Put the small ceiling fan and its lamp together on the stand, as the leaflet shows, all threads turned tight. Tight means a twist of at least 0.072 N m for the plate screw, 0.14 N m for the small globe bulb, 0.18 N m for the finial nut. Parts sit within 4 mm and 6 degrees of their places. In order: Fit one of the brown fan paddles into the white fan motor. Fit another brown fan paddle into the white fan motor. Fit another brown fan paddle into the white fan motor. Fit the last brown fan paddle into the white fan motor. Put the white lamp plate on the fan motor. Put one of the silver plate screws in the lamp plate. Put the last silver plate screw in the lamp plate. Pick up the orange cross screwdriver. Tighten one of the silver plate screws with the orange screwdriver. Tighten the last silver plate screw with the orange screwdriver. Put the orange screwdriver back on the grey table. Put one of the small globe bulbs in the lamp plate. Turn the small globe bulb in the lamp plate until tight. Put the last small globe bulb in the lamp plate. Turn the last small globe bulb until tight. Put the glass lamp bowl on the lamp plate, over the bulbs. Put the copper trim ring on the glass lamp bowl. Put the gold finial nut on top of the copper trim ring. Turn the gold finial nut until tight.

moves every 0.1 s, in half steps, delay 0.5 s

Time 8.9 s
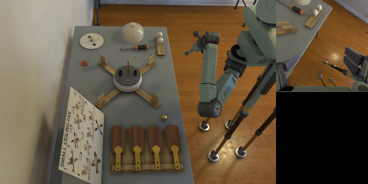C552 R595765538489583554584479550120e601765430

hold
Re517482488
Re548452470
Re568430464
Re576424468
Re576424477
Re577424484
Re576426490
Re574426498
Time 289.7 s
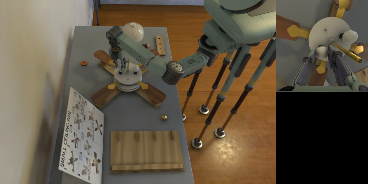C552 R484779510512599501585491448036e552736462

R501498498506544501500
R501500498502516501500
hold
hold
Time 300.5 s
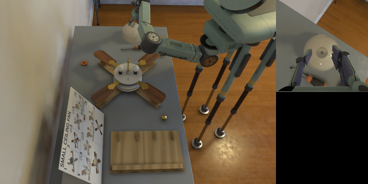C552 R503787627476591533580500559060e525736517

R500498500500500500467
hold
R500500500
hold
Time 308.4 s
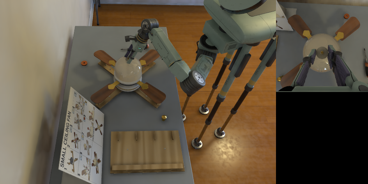C552 R497761510460591495489501599035e574735446

hold
hold
R500498500500500500500
hold
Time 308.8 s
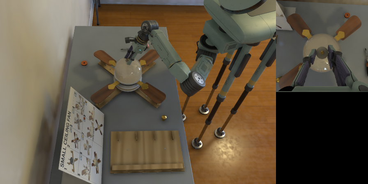C552 R497764510459591495489501599035e575736446

hold
hold
R500500500500500500513
hold
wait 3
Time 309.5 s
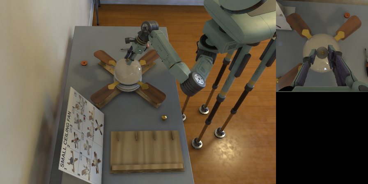C552 R497764510459591495489500599035e575736446

R500496500
R500490500
R500472500
R500452500
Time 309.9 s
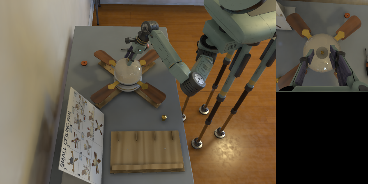C552 R497764510459591495489500599048e575736446

R500434500
R499426502
R501438503
R500458500
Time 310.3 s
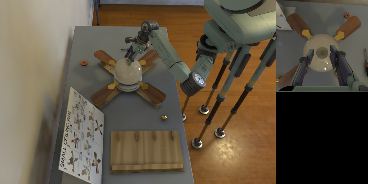C552 R497763510459591495489500599048e575736446

R498476499
R500492500
hold
hold
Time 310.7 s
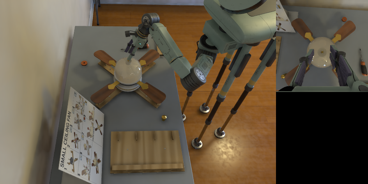C552 R497750510459591495489500599048e574729449

hold
B500497500
B500492500
B500485500
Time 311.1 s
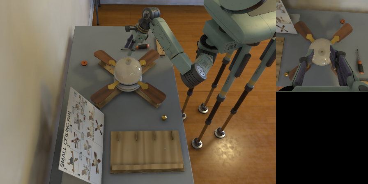C552 R497744511459591495489500599048e574726450

R499500502498500499500 B500479499
B500473499
B500468499
B500463499
B500461499
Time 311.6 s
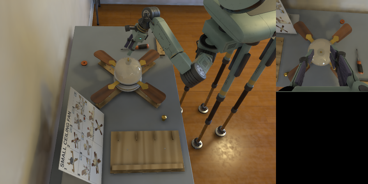C552 R496744512459591495489500599048e574726451

B500459499
B500458499
B500459498
B500460499
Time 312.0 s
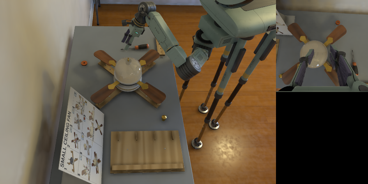C552 R492744524460591495489501599048e569726462

B499463499
B499468499
B500472499
B500477499
